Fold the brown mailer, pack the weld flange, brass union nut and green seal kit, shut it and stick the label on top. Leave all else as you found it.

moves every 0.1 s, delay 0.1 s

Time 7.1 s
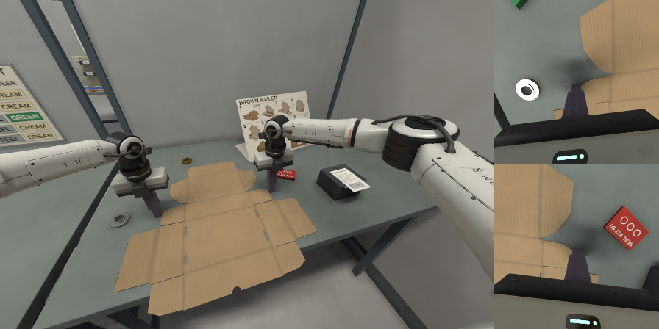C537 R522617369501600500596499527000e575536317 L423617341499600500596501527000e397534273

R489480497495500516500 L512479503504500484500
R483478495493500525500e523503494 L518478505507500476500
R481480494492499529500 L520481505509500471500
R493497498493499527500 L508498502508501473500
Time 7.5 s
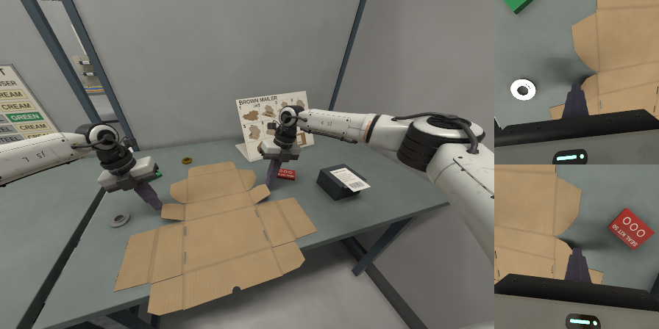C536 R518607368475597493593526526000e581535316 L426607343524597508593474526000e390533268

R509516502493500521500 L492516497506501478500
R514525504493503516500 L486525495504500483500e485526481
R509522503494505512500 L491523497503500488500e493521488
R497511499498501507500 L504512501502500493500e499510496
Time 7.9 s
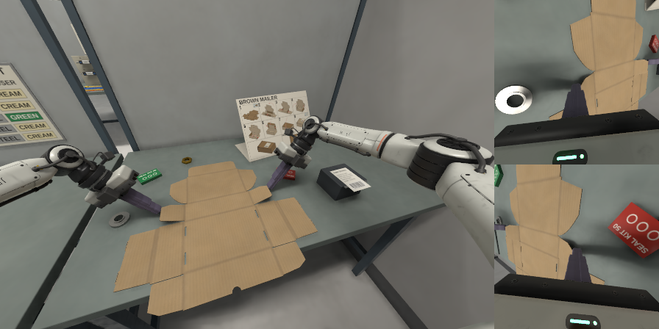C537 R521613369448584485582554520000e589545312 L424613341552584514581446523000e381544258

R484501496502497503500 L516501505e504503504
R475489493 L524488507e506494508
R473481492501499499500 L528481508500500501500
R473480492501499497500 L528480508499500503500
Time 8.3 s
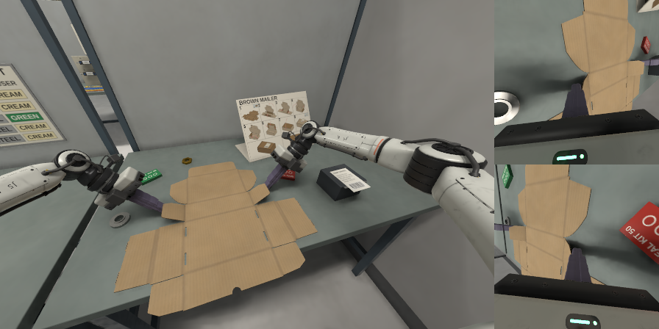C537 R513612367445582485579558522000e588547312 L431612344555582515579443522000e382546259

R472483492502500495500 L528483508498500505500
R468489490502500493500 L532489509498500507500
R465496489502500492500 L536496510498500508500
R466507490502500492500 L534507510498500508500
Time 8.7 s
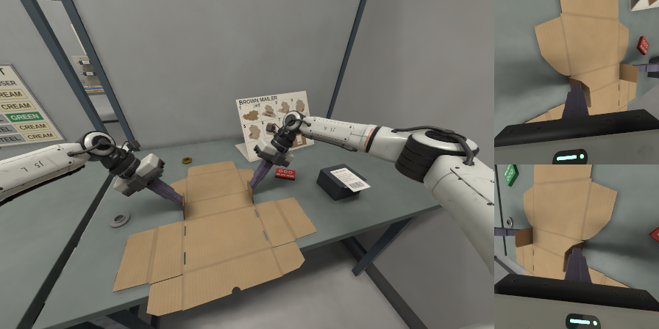C537 R500605363452587487583550524000e583542315 L445606347548587513584450523000e388540266

R471517492502500493500 L529516509498500507500
R479519494 L520520506
R487518496 L513518504
R494512498 L506512502
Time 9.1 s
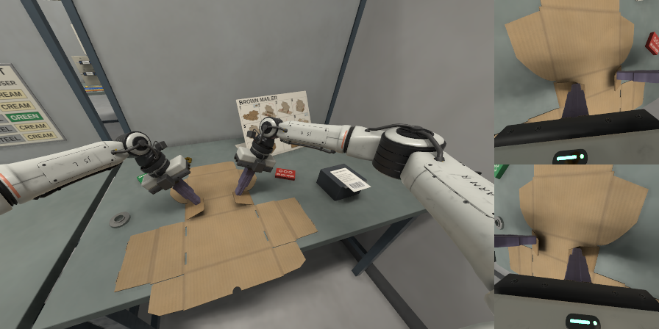C537 R490611360459591488587542525000e573541318 L455611350541591511587458524000e398540274

R498506500500500500500 L502505501
R504494502 L496494499
R511484504 L489484497
R522476507 L477477493
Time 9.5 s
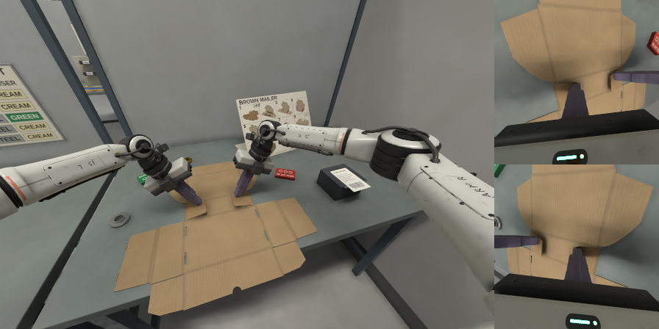C537 R489612360459591488587542525000e572542318 L455612350541590511587457524000e399541275

R532477509 L467476490
R538486511e522491494 L462486489500500500500e479490483
R541497509500500499500 L461497486500500502500
R546503500502500493500 L462504475498500507500
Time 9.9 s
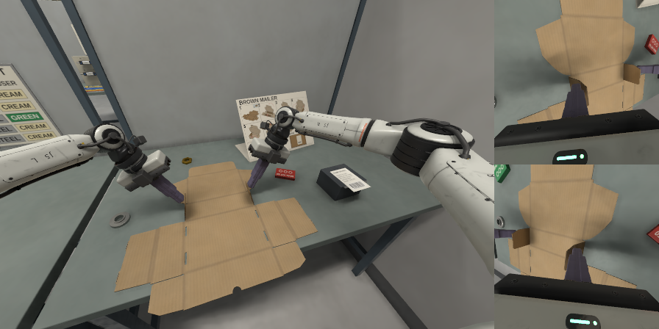C537 R504605364459591489587542525000e580538316 L441605346541591512587458524000e391537269

R548505487504500487500 L466505463496500512500
R544503473504500486500 L478503453495500514500
R537503462503500487500 L489503449496500513500
R529503454503500488500 L501503447496500511500
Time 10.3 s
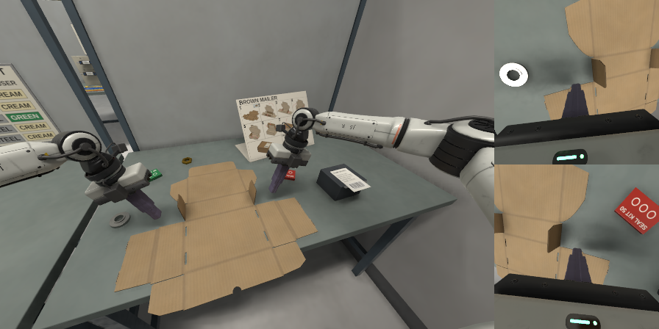C537 R523606356475597494593526526000e593535311 L429606329525597508593474526000e381532259

R522502450502500490500e525491483 L508502446496500510500e490485482
R519502448501500491500e522492483 L511501446496500509500e493486486
R519502448501500491500e519495485 L512502445497500509500e495489488
R519503448502499491500e516498486 L512504445497500508500e497492491
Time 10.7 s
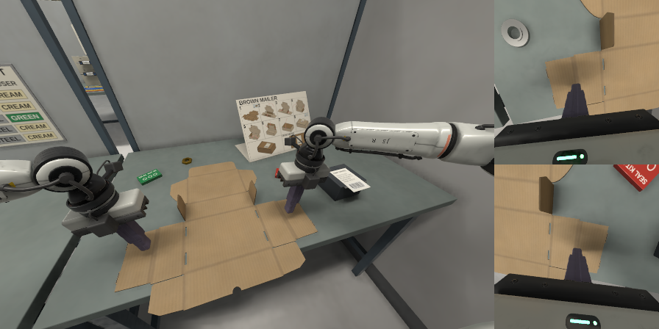C537 R532607334489599498596511527000e605532302 L432607306510599504596489527000e375526250

R517506451502499492500 L512506449496500508500
R512515466500500494500 L508515465497500505500
R506523483 L505522483498500502500
R501517494499500499500 L502517494
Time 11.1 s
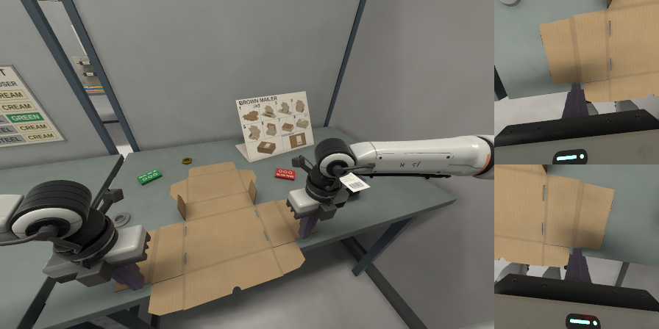C537 R538612317499600501596501527000e610532297 L436612288501600501596499527000e374525248

R500506498
hold
hold
R498504500 L500505500
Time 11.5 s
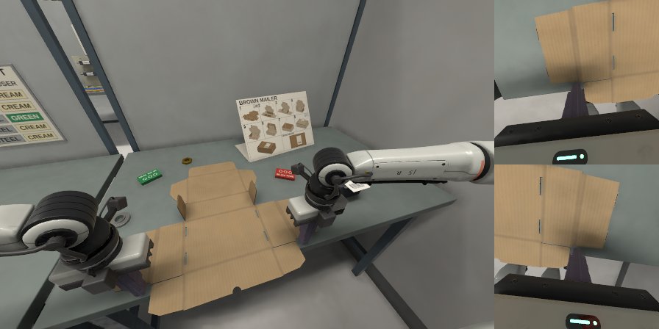C537 R539615316500600500596500527000e610534298 L436615287501600500596499527000e375526249

R497508499 L500509499
R497508499 L501508500
R498504499 L502504501
R497502499 L503501501
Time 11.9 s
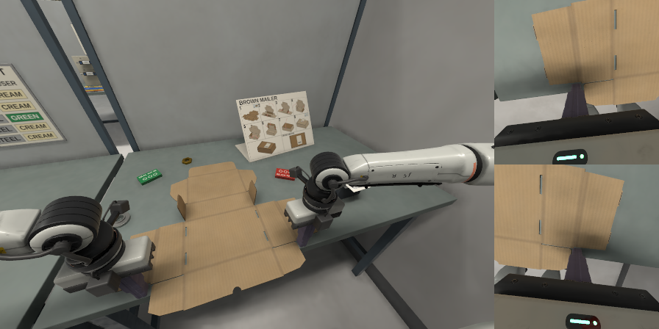C537 R538618316500600500596500527000e609535299 L436618287501600500596499527000e375528249

R495501498 L505500501
R495500499 L505500502
R495499499 L504499502
R494494499 L505495502
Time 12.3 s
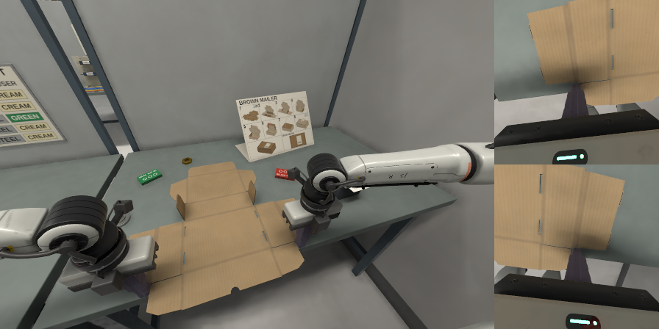C537 R537618315501600500596499527000e608535300 L437618287500600500596500527000e376528251

R494488498499500502500 L506489502501501498500
R492483497497499509500 L509483502503501491500
R489480496495499516500 L511479503505500484500
R487478496493500523500 L513478503507500476500e477508454
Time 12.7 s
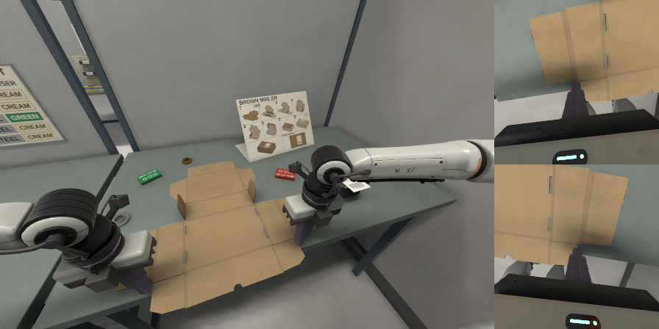C537 R534613314493600497596508527000e610534298 L440612288508600502596492527000e375527248

R486481496492500528500 L514481504508500472500
R498497500493500526500 L501497501507500475500
R513514504494500521500 L487514497506500479500
R516522505495500516500 L484522495504500484500
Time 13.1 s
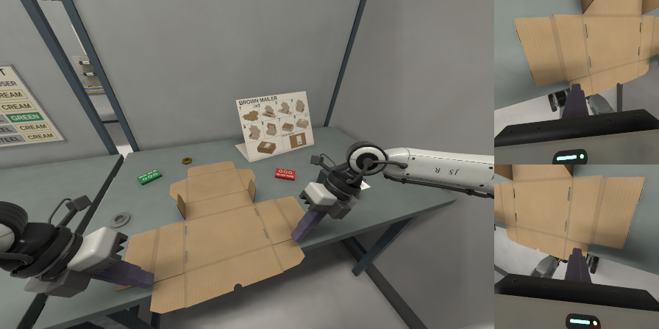C537 R532608314457590488586544524000e622538284 L442608289543590512586456524000e365533228

R511521503497500511500 L489521496503500489500
R497512500499500506500 L503512501502500494500
R484501495 L516501505
R476489492 L525489507
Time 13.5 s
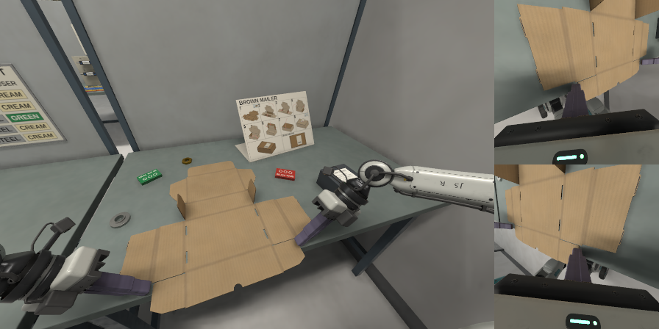C537 R534615315445582485579558522000e626541277 L440615288555582515579442522000e363540216

R473482492 L527481508
R473480492501500497500e490492519 L527480508499500503500e506486528
R472482492501500494500e485489524 L528483508499500506500
R468489491502500493500e479489530 L532489509498500507500
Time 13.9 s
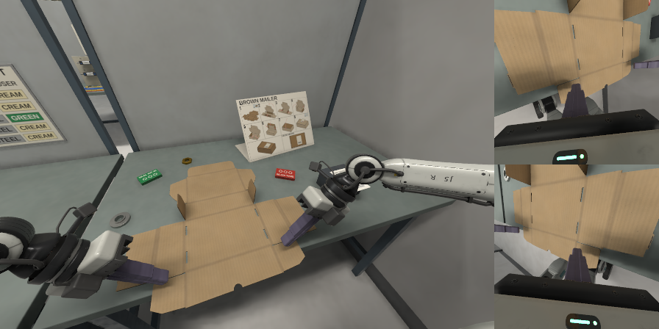C537 R523609312446583485580556523000e623539283 L450609291554583515580444522000e365537227

R465497490502500492500 L535497510498500508500
R467508490502500492500 L533508510498500508500
R471516492502500494500 L529516509498500506500
R479519493501500497500 L520519506499499503500
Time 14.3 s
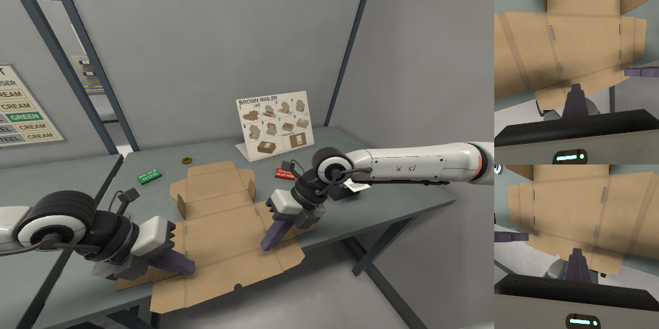C537 R508608307458590488587544524000e610535298 L466608295542590512587456524000e373531247

R487517496 L512517504
R494512498 L507511502
L502505501
R504493501 L496494498
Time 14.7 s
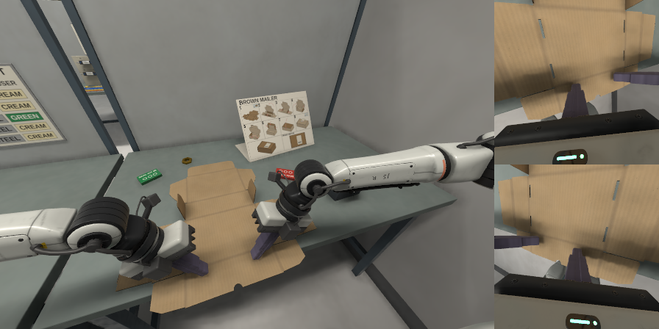C537 R503614306460591488587542524000e603536304 L471614297541591512587458525000e379533256

R511483503 L489483496e492489487
R522477507 L478476494
R532477510 L468477491
R538486510 L462487488
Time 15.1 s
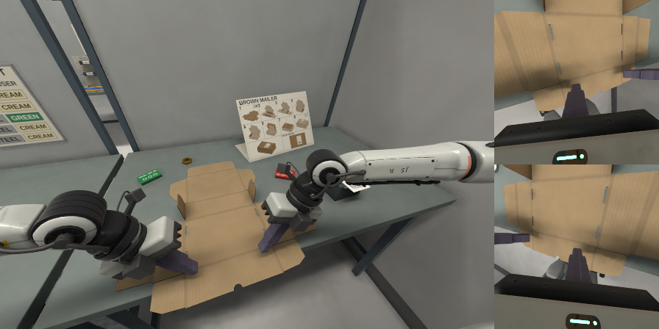C537 R508609307459591489587542525000e608535300 L466609296541591512587457525000e375530251

R536493512501500498540 L462495488499501501500
R519481517502500492540e497489501 L473487492498501503500
R496464522504500485540e469470528 L486475498497497506540
R471468526505500482540e441465547 L496479503494481507540
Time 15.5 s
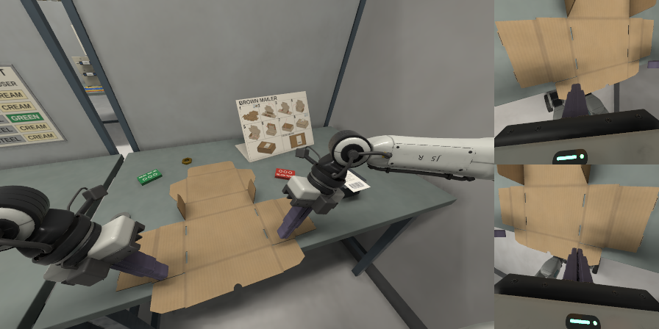C537 R521599314466593491590535525013e615534292 L451601291539592511588460525000e368530236

R454483529505500482540e423469550 L503489506491465506540e513476519
R446496529505500484540e413475542 L506494508489457506540e518474526
R448504527505500486527 L506494508489455506540e522475529
R460524521504500489500 L506494508489455506540e525476529
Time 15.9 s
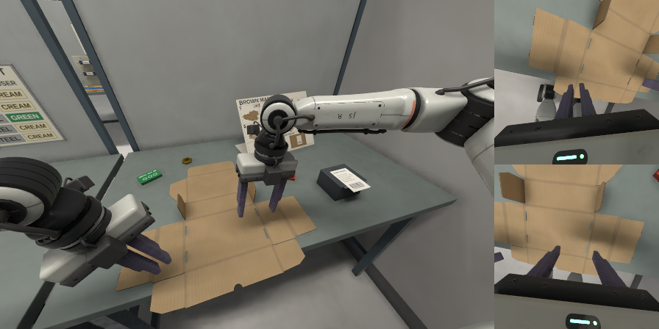C537 R502593326491600497596509527090e586520311 L452596294522596514566475571026e373520243

R474544514503500493500 L506495508489455505540e528477528
R488550507 L507495508490455505540
R496542503 L507494507490457506540
R500524501 L506495505492464505533
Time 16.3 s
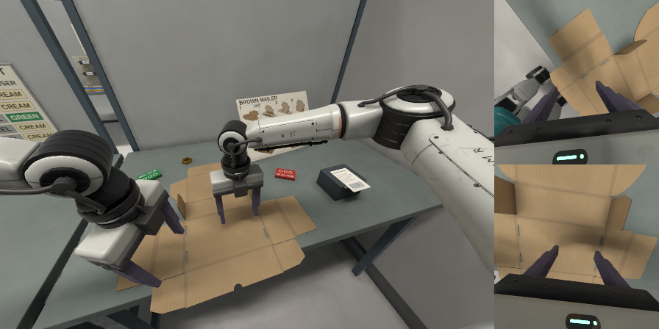C537 R492607331501600499596499527090e564524318 L454594297508599509516490598095e385510255

L504496505494473503500
R500501500 L501498503497484501500
L500500501499493501500
hold
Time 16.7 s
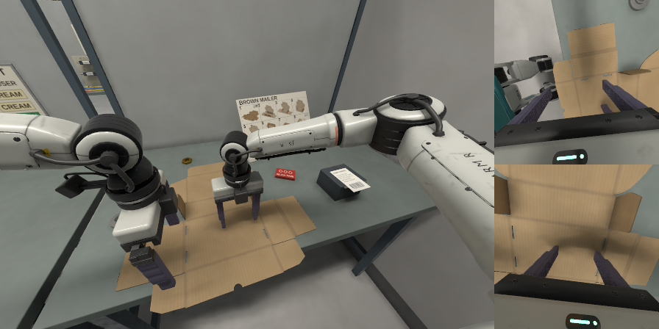C537 R492613332500600500596500527090e563527319 L456592299500600501474500597128e393506261

L501500500
hold
hold
R509494496500500500460 L496502497500510500460e496500497
R518488492500500500460 L492505493500520500460e491504494
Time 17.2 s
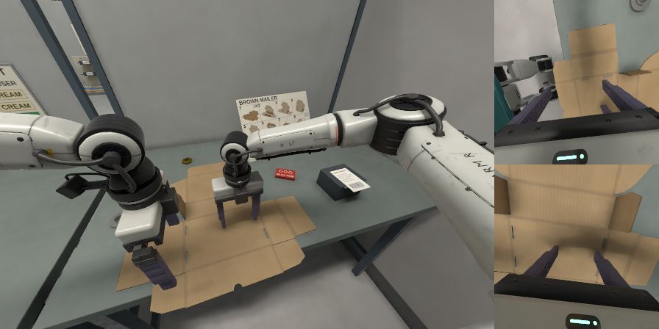C537 R492613332500600500596500527090e564527319 L456592299500600500473499596128e394506261

R528486489500500500460 L488507489500528500460e486508491
R535489487 L486508488499534500460e483511490
R540493486499499500460 L485508487499537500460e483511489
R541497486499499499460 L485509487500537500460e484511488
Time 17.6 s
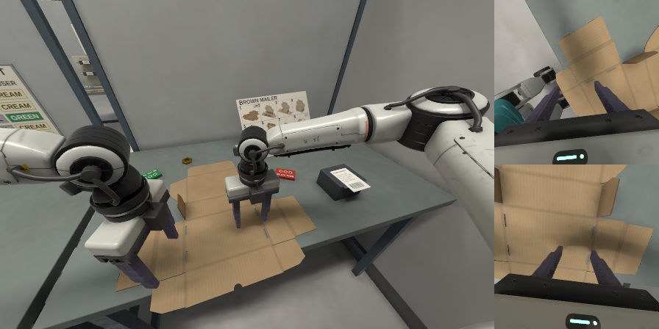C537 R503608327500600501596500527060e576524316 L451595295500600500512500599088e388509258

R541499486500500499460 L485510487500537500460e484511487
R541499486500500499460 L485509487500537500460
R541499485499499499467 L485509486500537501460
R541499485 L485510486500537501460
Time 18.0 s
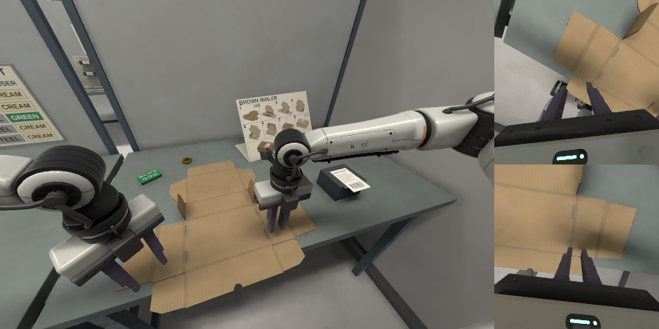C537 R521607321500600501596500528011e594524308 L445599289501600500563499577042e381514252

R540503486 L486517488500536501500
R536508487 L487524489500532500500e491513491
R523516492 L492529493499520500500
R509522496 L498531498
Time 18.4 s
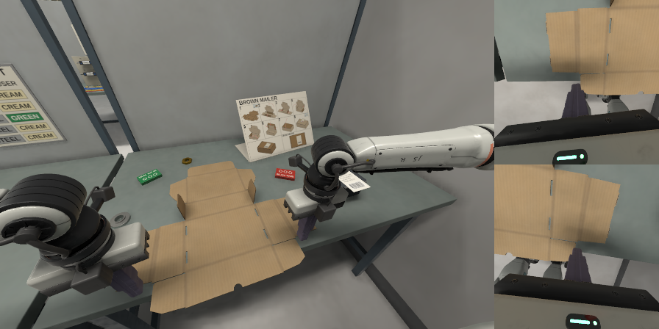C537 R538609315500600500596500529000e610528297 L439606284500600501594499535000e375520247

R501520499 L501525500
R498514500500500500500 L502516501
R498508499 L501508501501500500500
R498505500 L502504501
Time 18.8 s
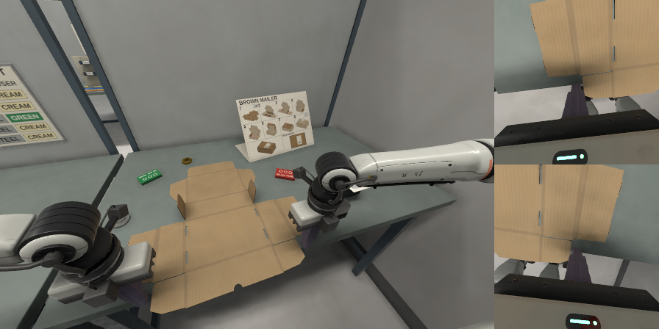C537 R540617313500600500596500529000e611531297 L438617283500600500596500529000e376525250

R497502499 L503502501
R495501498 L505501501
R495500498e494496504 L505500501
R496499499 L504499501
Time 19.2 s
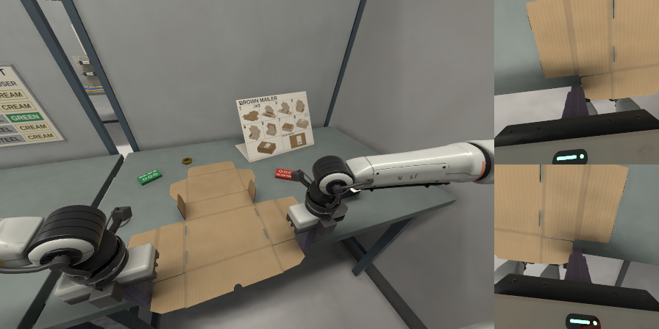C537 R538618313500600500596500529000e609532298 L440618284500600500596500529000e376526251

R496494499 L504494501
R496488499499500502500 L505488502500500498500
R493483498497500509500 L507483503503500492500
R490480497495500516500 L510480503505500484500
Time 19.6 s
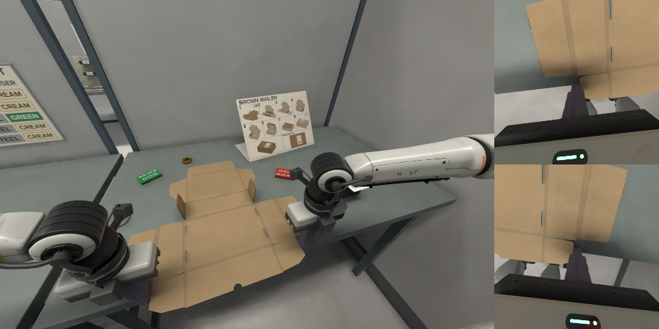C537 R538615313501600500596499528000e609529298 L440615284500600500596500529000e377525251

R484478495493500524500 L516478504507500476500e474509452
R482481494491500529500 L518481505509500471500e476516445
R494497498492500527500 L506497502509500473500
R511515504494500521500 L489514498507500479500
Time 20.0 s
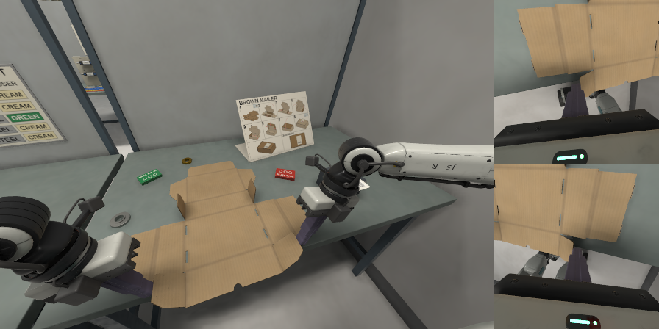C536 R533606311470595490591532527000e620534286 L445607285530595509591468527000e367528233

R515522506496500516500 L484521496505500484500
R511521504497500512500 L489521497504500488500
R498512500498501507500 L502512501502500494500
R484500495 L516500505
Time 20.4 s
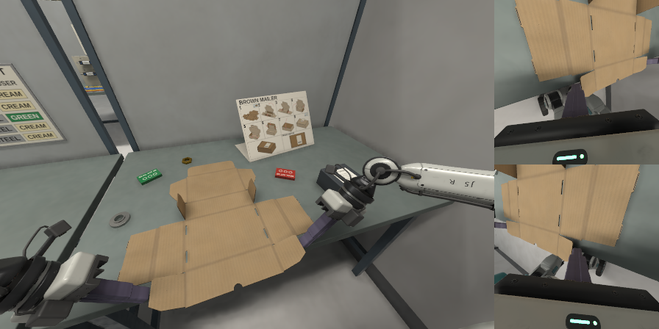C537 R537614313447583484579556524000e627540275 L441614284554583516579444523000e363538214

R475488492 L525489507500500500500
R473482492 L527482508
R473480492501500497500e490491517 L527480509499500503500
R472482492502500494500e484486525 L528482509498500506500
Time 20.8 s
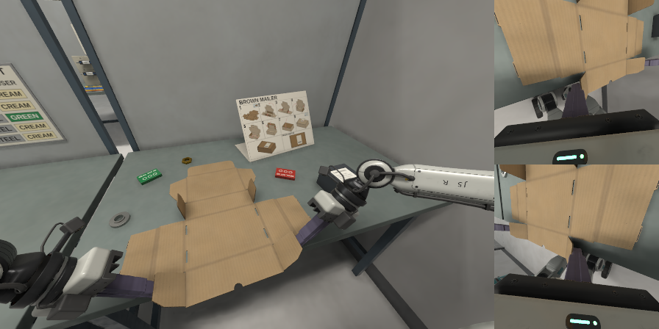C537 R529610310445582484579557523000e625539278 L450610287555582516579443523000e364537221

R468489490502500493500e479484531 L532489510498499507500
R465497488502500492500 L535497511498499508500
R466508489502500493500 L534507511498500507500e526486553
R471516492502500494500 L529516509498500506500e527492546
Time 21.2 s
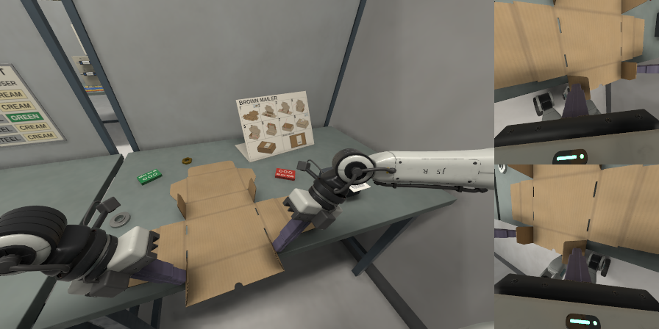C537 R515606306455588486584548525000e616533292 L463606291546588514584452525000e371530242

R480519493 L521519506e520500531
R487517496 L513517504e511506517
R493511498 L506512502e504507507
R498505499
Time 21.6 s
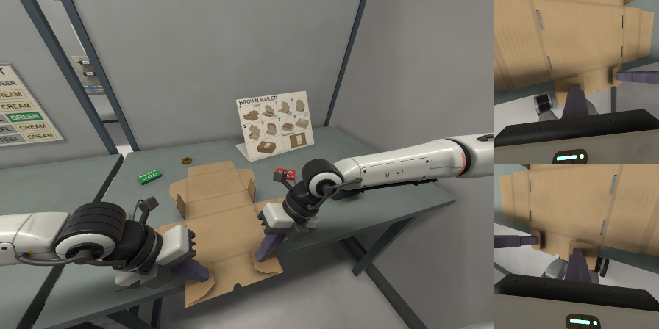C537 R505613303460591488587542526000e604531303 L473613294540591512587458526000e380529257

R504494501 L496494499
R511484503 L489484497
R522477507 L478477493
R532477510 L468477489
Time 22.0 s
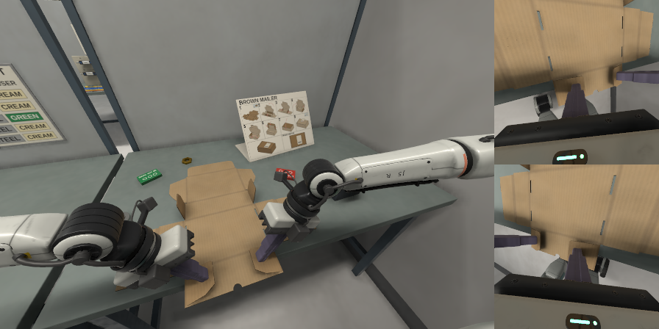C537 R506612303459590488587543526000e606531301 L472612293541590512587457526000e378529254

R538486512 L463486488
R536493513501500498540 L462494489500501501500
R518480517503500491540 L473487492498501503500
R496464522505499484540e469467529 L486476497497497506540e501482494
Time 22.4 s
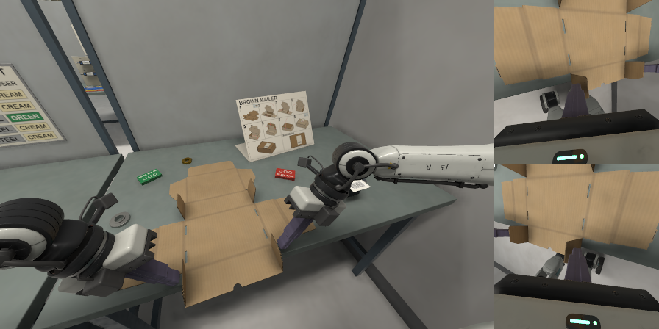C537 R522604308460591488587542526000e618533289 L456604289541590513587457526000e369529237

R471469526505499482540e441457547 L496479503494481507540e509475511
R454484528505500483540e423461549 L503489506490465506540e514475521
R446495528505500484539 L506494508489457505540e519475527
R447503527505500486500 L506495508489455506540e523474529
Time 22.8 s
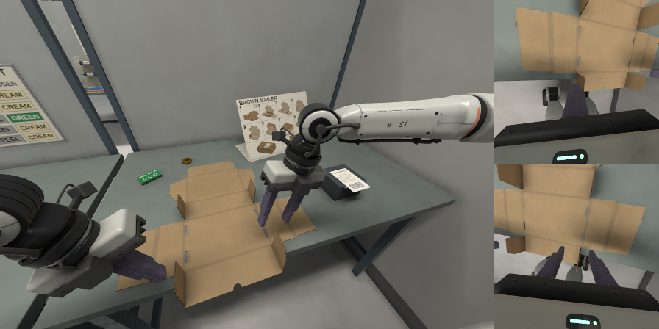C537 R515593318479598494593522528061e596518305 L453597289531594513583466544000e371520240

R459525520504500490500 L506494508489455506540e527475530
R474545513503500494500 L506494508489455505540e529477528
R488549507 L507494508489455505540e531478526
R496541503501500500500 L506495507490456505540
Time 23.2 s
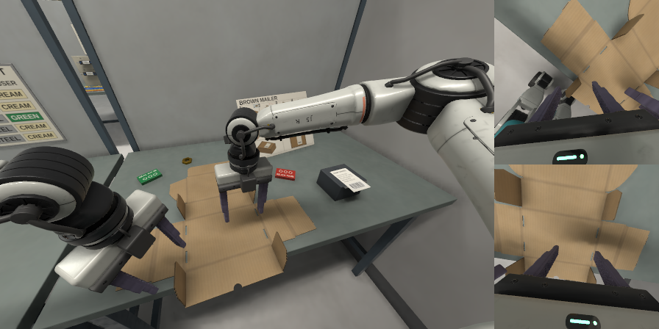C537 R496599327499600499596501529090e567516316 L456594292514598512538484591078e383509252

R500524501 L505495506492464505521
R501509500 L503496504494473504500
L502498502496485502500
R500500500 L501500501499494500500
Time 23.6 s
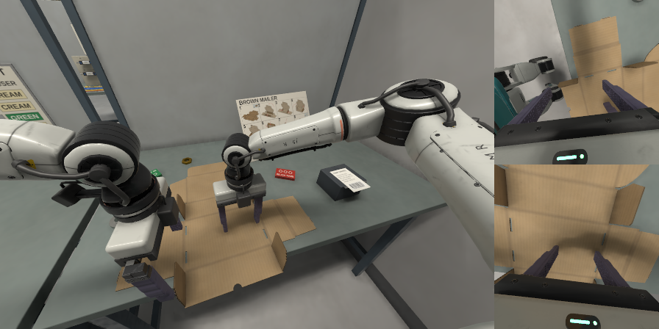C537 R493613329500600500596500529090e564522317 L458592295501600502481498598128e394503260

L500500501500498500500
hold
hold
hold
